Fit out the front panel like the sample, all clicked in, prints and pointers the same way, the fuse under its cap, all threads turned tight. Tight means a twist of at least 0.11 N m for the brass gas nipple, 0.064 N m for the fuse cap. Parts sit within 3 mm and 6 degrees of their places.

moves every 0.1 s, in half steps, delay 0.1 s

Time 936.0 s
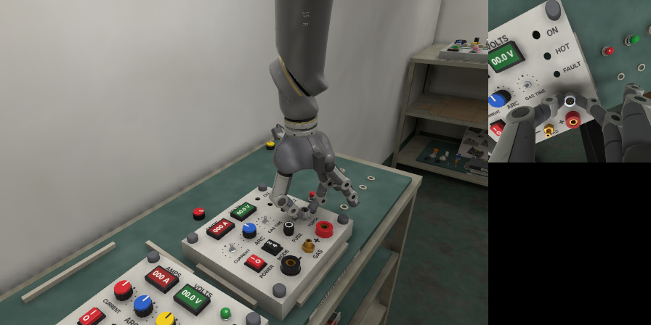C528 R525603391507600503592492538017t500479675i530606672m500520678r470600675e523456328

hold
Rt500512496i500502499m500481493r500499500
Rt500504499i500501500m500493498r500499500
Rt500499500m500501500r500501500
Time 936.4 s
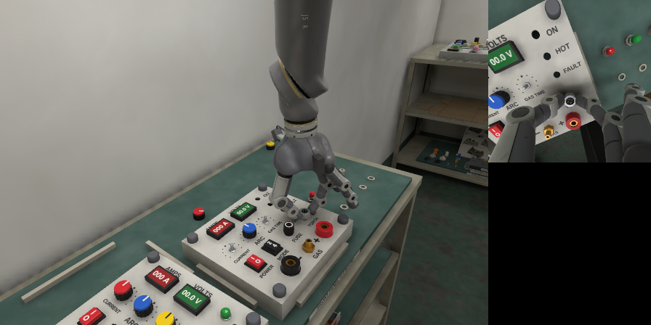C528 R525604391507600503592492538017t500479675i530606671m500520678r470599675e523457329

R500502500t500498500m500502500r500501500
Rt500497500m500503500
Rt500496500m500503500
hold
Rt500496500
R500500500
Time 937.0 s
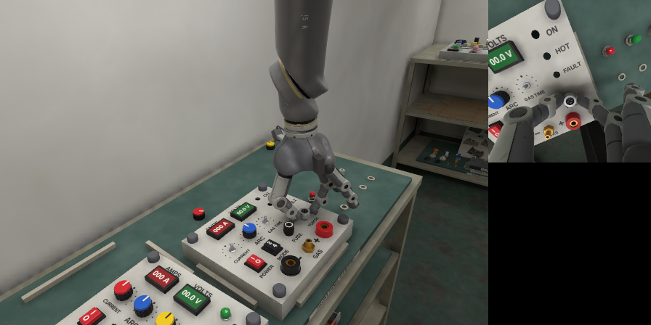C528 R526604391507600503592492538026t500475675i530605672m500525678r470600675e523457329

R500498500
R503484500498500504500
R507470502496500508500t500502501i500519485m500496500r500525482
R507474502t500503501m500495500
R503488500t500504501i500516487m500495500
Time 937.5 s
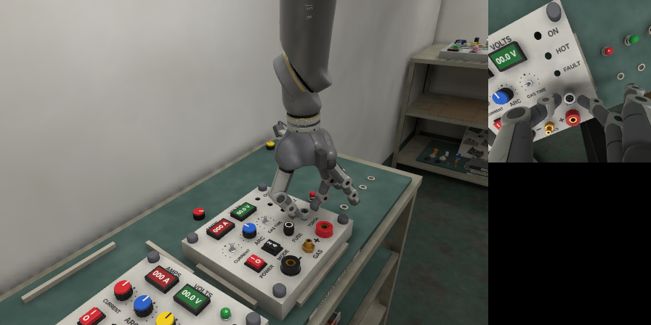C528 R526601391504600502592495538027t500473675i530609670m500524678r470605672e526453330

Rt500505500m500495500
R499498498t500505500m500495500
R501496502t500505500m500495500
R501496502t500505500m500495500
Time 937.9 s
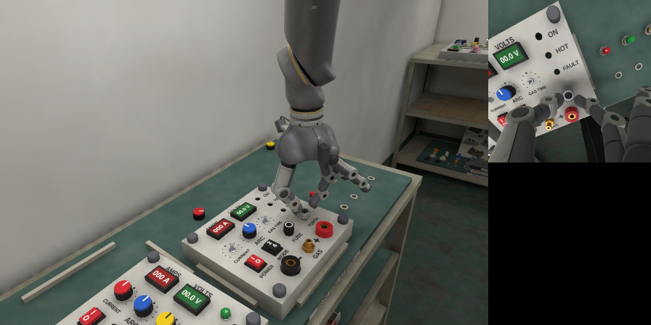C528 R526599391504600502592496538016t500479676i530621660m500518678r470624657e527451330

R500500500t500505500m500495500
Rt500505500m500495500
R500504500t500505500m500495500
R500504500t500505500m500495500
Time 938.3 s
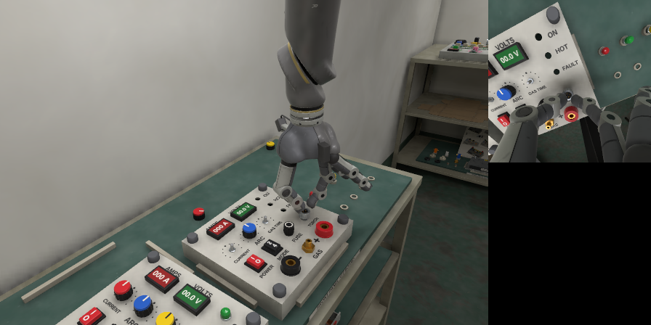C528 R526599391504600502592496538003t500485676i530621660m500511678r470624657e527451330

R499504498t500505500m500496500
R500504500t500502499m500496498
R500508500t500508497i500501499m500488495r500496504
R503514500t500514494i500497502m500479490r500493506
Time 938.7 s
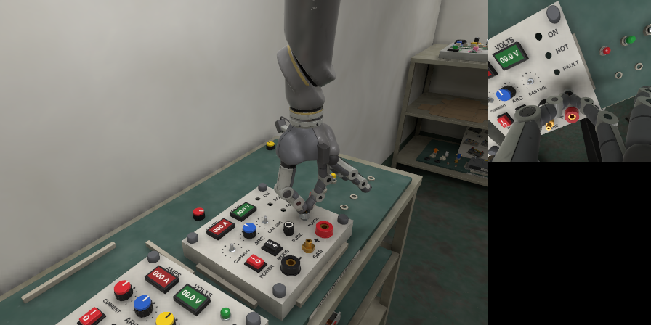C528 R526600391504600501592496538000t500488676i530621660m500508679r470624657e526452331

R504516502500500500500i500494505m500480490r500493506
R505520503t500510496i500496503m500487494r500492506
R505524503t500506498m500493497r500494505
R505528503i500503498m500494498r500496503
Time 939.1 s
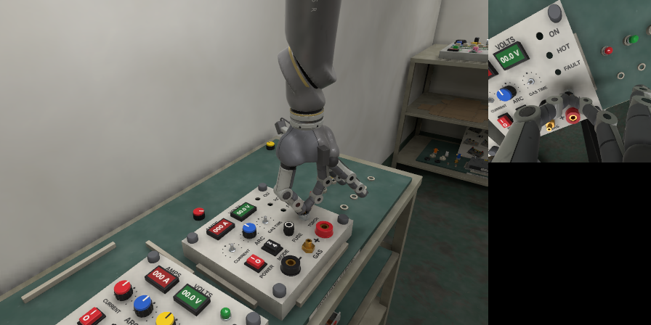C528 R526600391502600501592497538000t500488676i530614666m500506677r470617664e526452332

R505532503t500506498i500505496r500499500
R505534503i500506495r500504497
R505538503i500505496
R505540503
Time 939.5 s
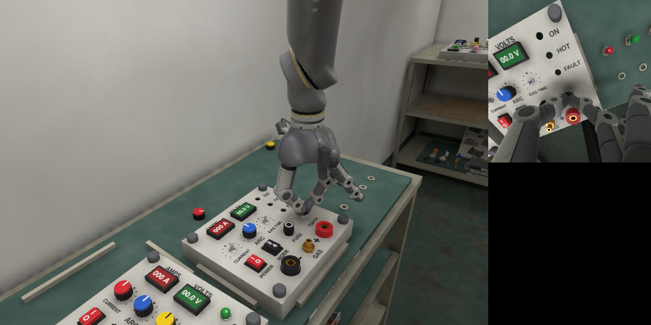C528 R526601391502600501592498538000t500487675i530614666m500506676r470611668e526452333

R505540503r500504497
hold
hold
R507534505
R507528505
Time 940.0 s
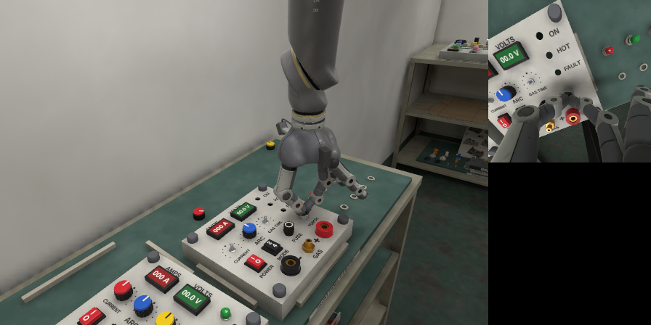C528 R526601391501600501592499538000t500487675i530616664m500506676r470618663e526452333

R509530505
R508534504
R507538505
R507540505
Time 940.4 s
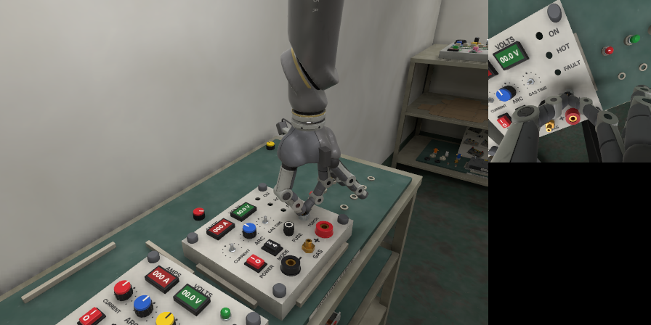C528 R526601391501600501592499538000t500487675i530616664m500505676r470618663e527452333

hold
hold
R503534503
R498528501
R498530501
